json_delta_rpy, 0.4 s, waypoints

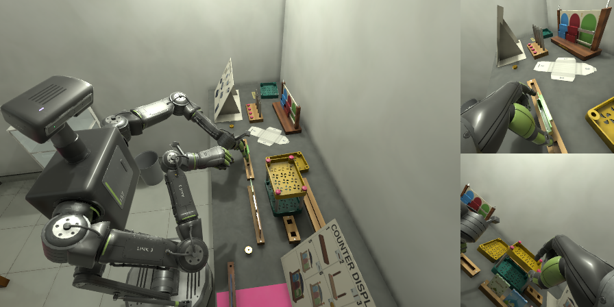R 458 91 285, 52 14 -84, 81 23 54, 13, tips 15 27 125, 15 67 126, 7 43 74, -10 40 66, -21 39 59. L 553 384 66, 40 0 -91, 0 -100 0, 65, tips 15 8 124, 15 -101 125, 6 -44 74, -10 -40 66, -21 -39 59. Base. Camera 474 -519 925, 0 72 -69, 99 -8 -8

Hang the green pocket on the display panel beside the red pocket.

{"right": {"position": {"x": -0.4, "y": 0.1, "z": 0.2}, "rotation": {"roll": 0.0, "pitch": -0.1, "yaw": 0.0}, "thumb": {"thumb_x": 0.0, "thumb_y": 0.1, "thumb_z": 0.0}, "index": {"index_x": 0.2, "index_y": -0.1, "index_z": -0.2}, "middle": {"middle_x": -0.1, "middle_y": -0.5, "middle_z": -0.6}, "ring": {"ring_x": 0.0, "ring_y": 0.1, "ring_z": -0.5}, "little": {"little_x": 0.7, "little_y": 0.1, "little_z": -0.7}}, "left": {"position": {"x": 6.0, "y": -0.4, "z": -12.6}, "rotation": {"roll": 0.0, "pitch": -0.1, "yaw": 0.0}, "thumb": {"thumb_x": 0.2, "thumb_y": -0.6, "thumb_z": -0.1}, "index": {"index_x": 0.1, "index_y": 0.0, "index_z": 0.0}, "middle": {"middle_x": -0.2, "middle_y": -0.1, "middle_z": -0.2}, "ring": {"ring_x": 0.0, "ring_y": 0.0, "ring_z": -0.5}, "little": {"little_x": 0.3, "little_y": 0.0, "little_z": -0.1}}, "base": {"forward": 0.1, "left": 0.1, "turn_left": 0.0}}
